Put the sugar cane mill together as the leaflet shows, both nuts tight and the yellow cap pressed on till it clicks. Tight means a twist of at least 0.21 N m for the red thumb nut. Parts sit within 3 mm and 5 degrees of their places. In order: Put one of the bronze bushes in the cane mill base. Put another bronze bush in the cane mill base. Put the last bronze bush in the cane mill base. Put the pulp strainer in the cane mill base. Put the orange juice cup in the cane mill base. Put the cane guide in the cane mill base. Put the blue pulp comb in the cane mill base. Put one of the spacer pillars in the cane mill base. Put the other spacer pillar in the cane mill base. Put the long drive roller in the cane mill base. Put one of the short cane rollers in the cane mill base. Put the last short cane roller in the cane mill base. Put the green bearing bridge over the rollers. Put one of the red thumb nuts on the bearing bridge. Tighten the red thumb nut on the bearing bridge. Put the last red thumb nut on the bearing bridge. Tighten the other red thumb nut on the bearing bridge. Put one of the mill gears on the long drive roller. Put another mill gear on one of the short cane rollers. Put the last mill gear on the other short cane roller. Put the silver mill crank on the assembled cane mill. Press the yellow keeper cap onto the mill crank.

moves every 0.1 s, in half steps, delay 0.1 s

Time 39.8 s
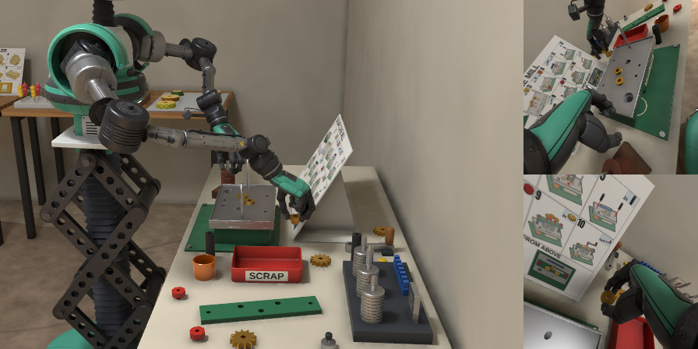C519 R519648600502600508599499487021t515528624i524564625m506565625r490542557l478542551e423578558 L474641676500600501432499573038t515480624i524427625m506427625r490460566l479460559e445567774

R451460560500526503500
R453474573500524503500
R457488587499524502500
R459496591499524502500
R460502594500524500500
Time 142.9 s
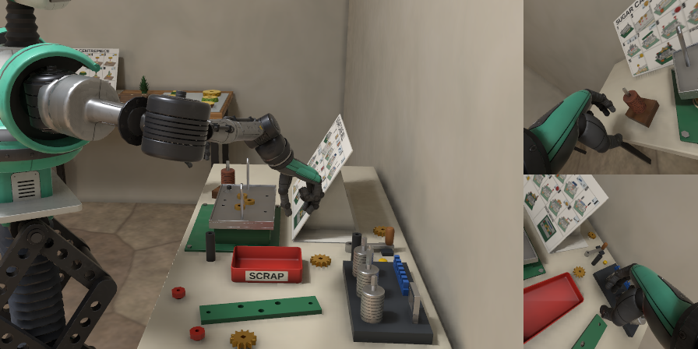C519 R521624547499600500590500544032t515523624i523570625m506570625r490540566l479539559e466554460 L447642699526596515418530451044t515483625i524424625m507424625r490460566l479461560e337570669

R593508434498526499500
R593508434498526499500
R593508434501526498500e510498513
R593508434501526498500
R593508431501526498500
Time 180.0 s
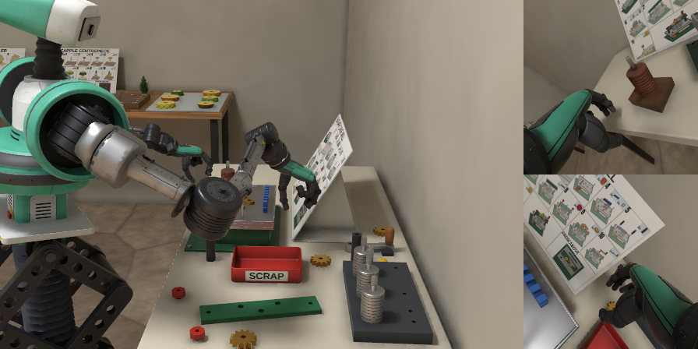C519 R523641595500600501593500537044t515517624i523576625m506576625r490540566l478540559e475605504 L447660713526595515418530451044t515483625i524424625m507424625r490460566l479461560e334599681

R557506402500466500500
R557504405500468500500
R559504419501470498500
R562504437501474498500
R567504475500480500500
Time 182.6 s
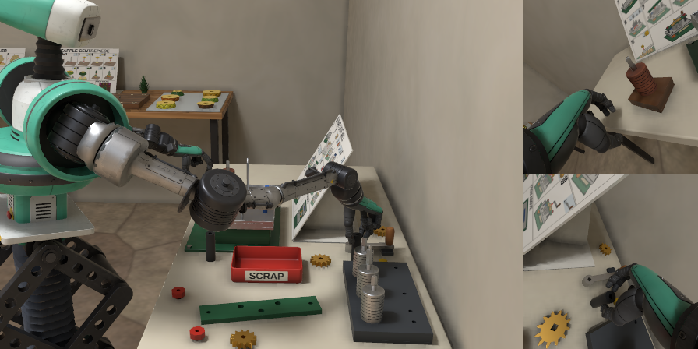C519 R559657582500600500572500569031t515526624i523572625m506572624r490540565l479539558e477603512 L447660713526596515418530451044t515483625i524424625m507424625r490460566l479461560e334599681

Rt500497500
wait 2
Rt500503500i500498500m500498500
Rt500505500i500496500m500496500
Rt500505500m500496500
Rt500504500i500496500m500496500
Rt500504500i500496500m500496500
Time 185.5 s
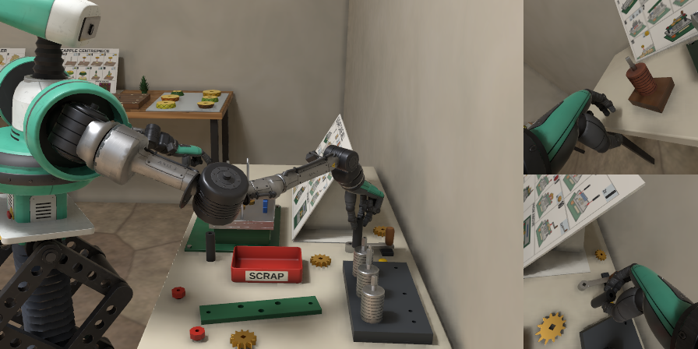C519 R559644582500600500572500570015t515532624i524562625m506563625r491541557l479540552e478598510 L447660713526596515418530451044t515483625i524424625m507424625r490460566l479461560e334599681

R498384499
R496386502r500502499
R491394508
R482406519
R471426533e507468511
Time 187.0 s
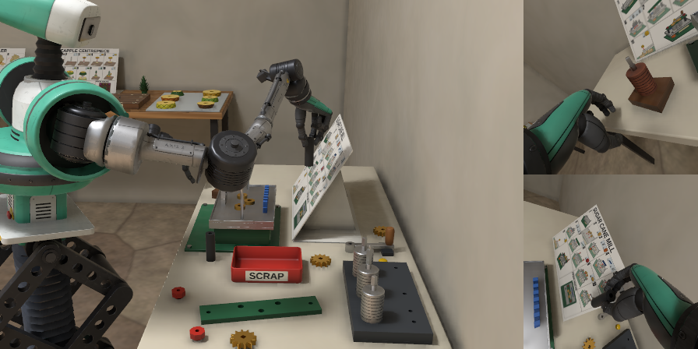C519 R528603616501600502573498568015t516532624i524562625m506562625r490543556l478541551e483587525 L447660713526596515418530451044t515483625i524424625m507424625r490460566l479461560e334599681

R420500585
R419500586
R420500585503502500500
R420500585
R420500585501502498500
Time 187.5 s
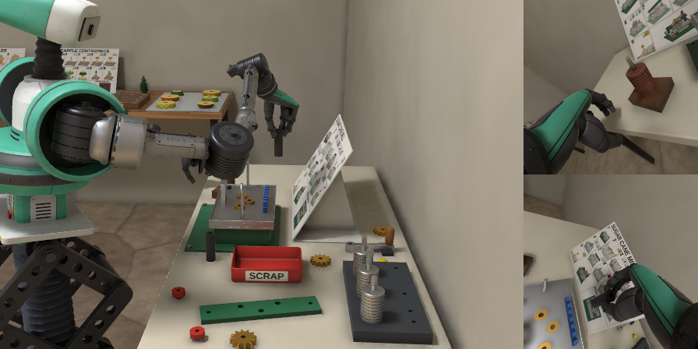C519 R508603638502600503574497567015t516532624i524562625m506562625r490543556l478541551e480586541 L447660713526596515418530451044t515483625i524424625m507424625r490460566l479461560e334599681

R420500585501502498500e469484576
R420498585e465480575
R436510569
R463532539501500498500
R487540513
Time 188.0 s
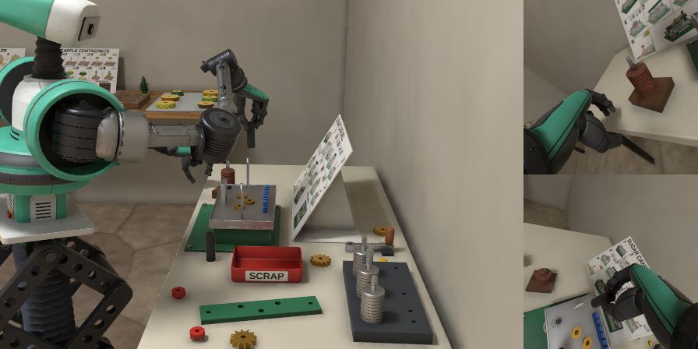C519 R489603659503600504575496566015t516531624i524562625m506562625r490543556l478541551e472583559 L447660713526596515418530451044t515483625i524424625m507424625r490460566l479461560e334599681

R499532502
R500514500
R500504500
hold
hold
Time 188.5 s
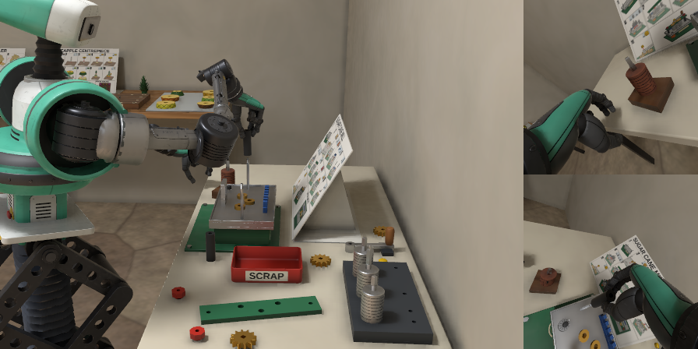C519 R488610660503600504575495566015t516531624i524562625m506562625r490543556l478541551e471587560 L447660713526596515418530451044t515483625i524424625m507424625r490460566l479461560e334599681

hold
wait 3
R500504500499500502500
R502510501497500503500
R504514501m500495498
R504512501
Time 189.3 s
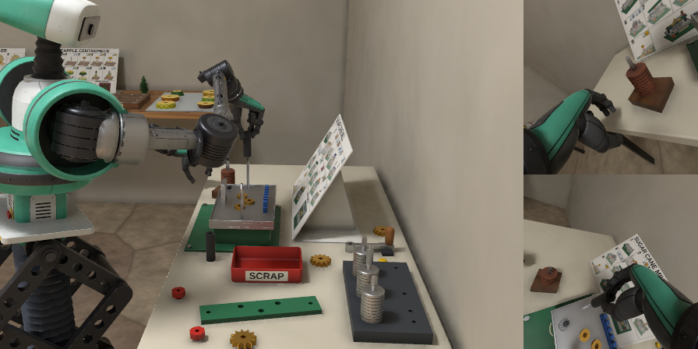C519 R488611661502600503575496566015t516531624i524562625m506562625r490543556l478541551e471587560 L447660713526596515418530451044t515483625i524424625m507424625r490460566l479461560e334599681

R504510498
R503506500
R500506500
R497508500
hold
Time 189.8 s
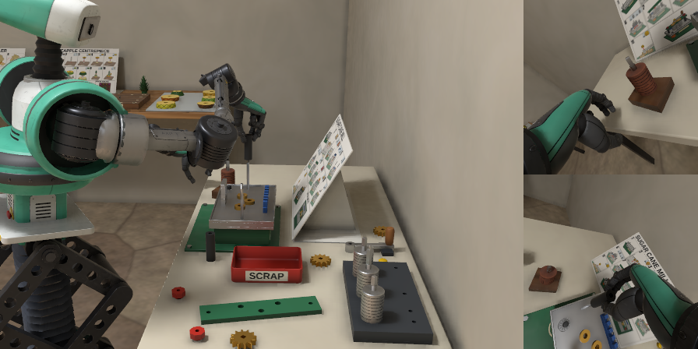C519 R489613661502600503575497566016t516532624i524562625m507562625r490543556l478541551e471588560 L447660713526596515418530451044t515483625i524424625m507424625r490460566l479461560e334599681

R498502499
hold
hold
R500518500
R500538500
R500552500
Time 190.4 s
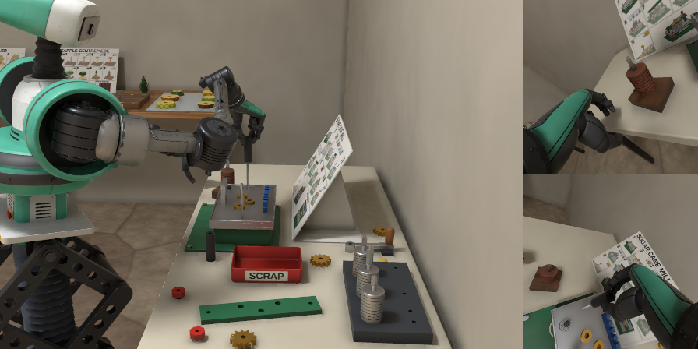C519 R488616661502600503575497566016t516532624i524562625m507562625r490543556l478541551e471589560 L447660713526596515418530451044t515483625i524424625m507424625r490460566l479461560e334599681

R500552500
R500550500
R501550498
R501550498e498516493
R500550497e499514494
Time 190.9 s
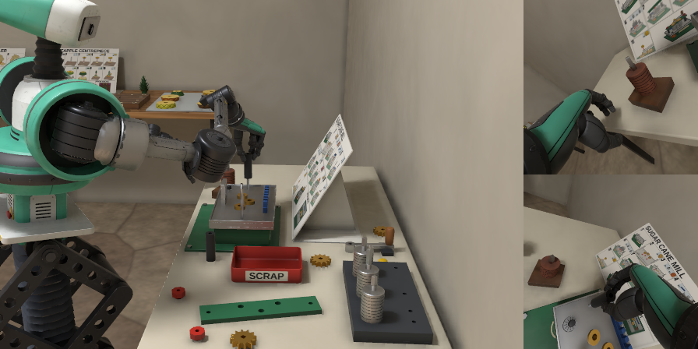C519 R488629661502600503575497566016t516532624i524562625m507562625r490543556l478541551e470595558 L447660713526596515418530451044t515483625i524424625m507424625r490460566l479461560e334599681

R500538500
R500528500
R500514500
hold
hold
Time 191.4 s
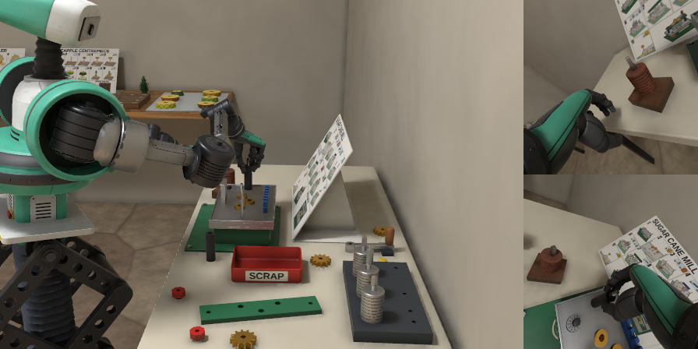C519 R488637661502600503575497566016t516532624i524562625m507562625r490543556l478541551e469598557 L447660713526596515418530451044t515483625i524424625m507424625r490460566l479461560e334599681

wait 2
Rt501509497i499494498m500496499
Rt500503499i500498499m500499499
Rt500499500i500501500m500501500
Rt500499500i500502500m500501500
Rt500498500i500502500m500502500
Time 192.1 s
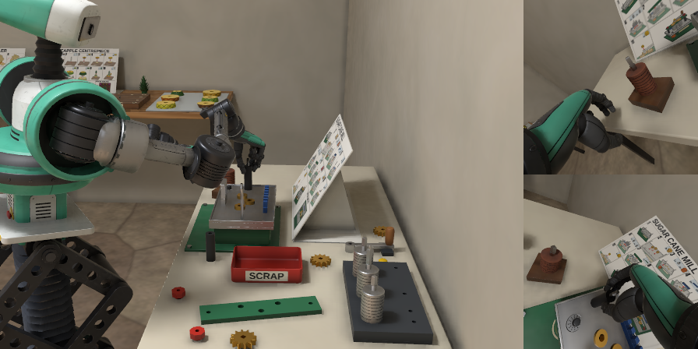C519 R488637661502600503575497566018t516530624i524563625m507563625r490543556l478541551e469598557 L447660713526596515418530451044t515483625i524424625m507424625r490460566l479461560e334599681

Rt500498500i500503500m500502500
Rt500494500i500506500m500506500r500499501l500499501
Rr500499502l501498503
R500500500499502502500r500498506l500498505
Rr500499504
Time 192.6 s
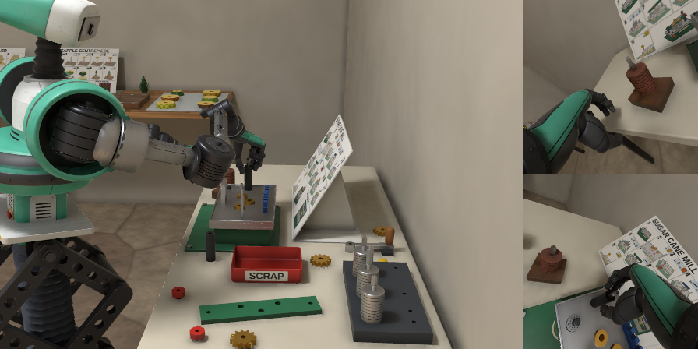C519 R488637661502600503575497566030t515524624i524569625m507569625r490542557l479540553e469598557 L447660713526596515418530451044t515483625i524424625m507424625r490460566l479461560e334599681

R500500500500500500500r500497504
Rr500499505l501500502
hold
Ri499500500l501500502
R498496499l500500502
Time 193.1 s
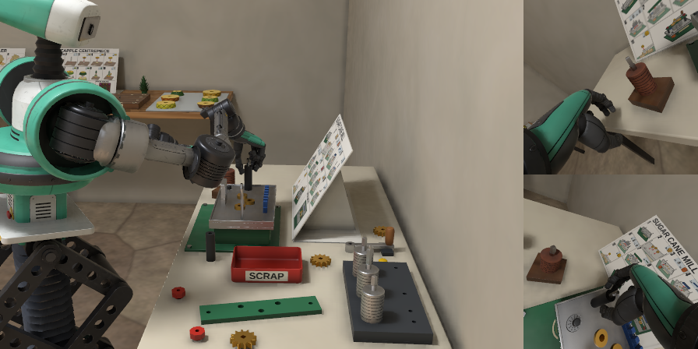C519 R489637661501600503575497566031t515523624i524570625m507570625r490540565l479539557e469598557 L447660713526596515418530451044t515483625i524424625m507424625r490460566l479461560e334599681

R498488499r500500501
R500476500
R500462500l500500501
R500452500
R500446500
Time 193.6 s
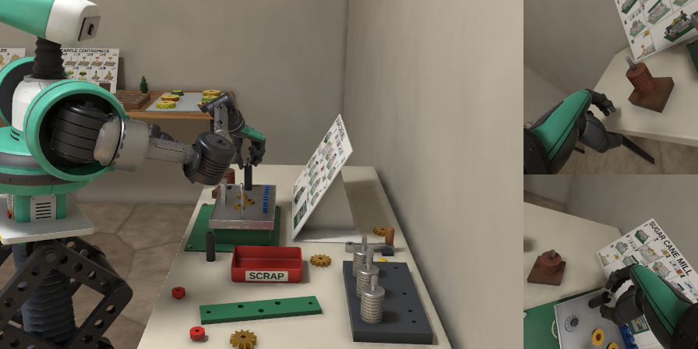C519 R488632661501600503575497566032t515523624i523570625m507570625r490540566l478539559e470596558 L447660713526596515418530451044t515483625i524424625m507424625r490460566l479461560e334599681

R500446500
R498464499
R498484499
hold
hold
R517498460499498502500 L500454500
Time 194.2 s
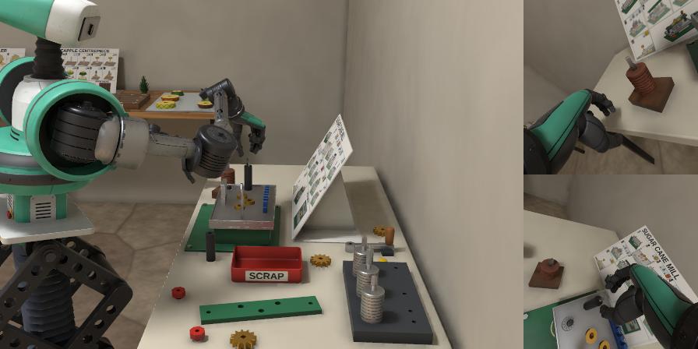C519 R488623661502600503575497566032t515523624i523570625m507570625r490540566l478539560e470593559 L447660713526596515418530451044t515483625i524424625m507424625r490460566l479461560e334599681

R533494421499494502500e539510424 L500410500
R546494393499492502500 L501382496
R545492392499492502500 L501390486499502502500
R546494393499492502500 L503406474499504502500
R544494396497492500500 L505426460499506504500
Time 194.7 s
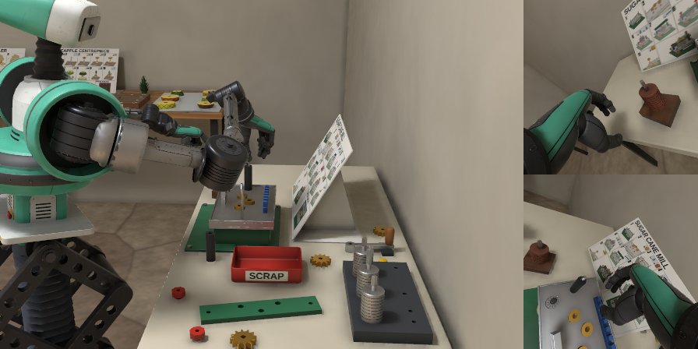C519 R496622643501600502573498569032t515523624i523570625m507570625r490540566l478539560e478595542 L447641712526595515418530451044t515483625i524424625m507424625r490460566l479461560e331590683

R544496396497492500500e516498399 L509452438499508504500
R544494396497494500500e510492400 L513468418498510506500
R545492395497494503500 L517484400498512506500
R540494401497492503500 L518492390498514509500
R528496435 L518498386498514509500
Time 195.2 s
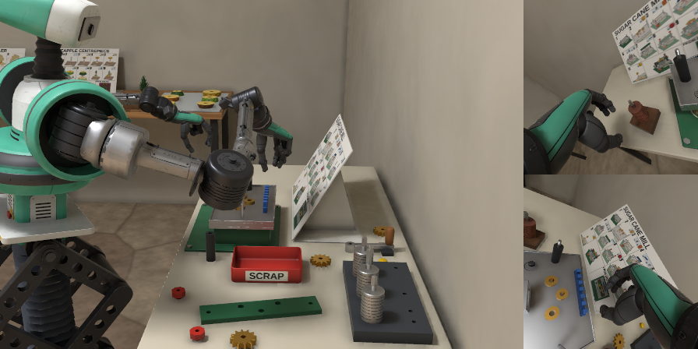C519 R506621617500600501568499573032t515523624i523570625m507570625r490540566l478539560e480595517 L450629696523597512414526457044t515483625i524424625m507424625r490460566l479461560e332588684

L518500386496514507500
L519500389498514506500
L519500389496514507500e555540496
L520498387498514509500e563540495
L520498384498514509500
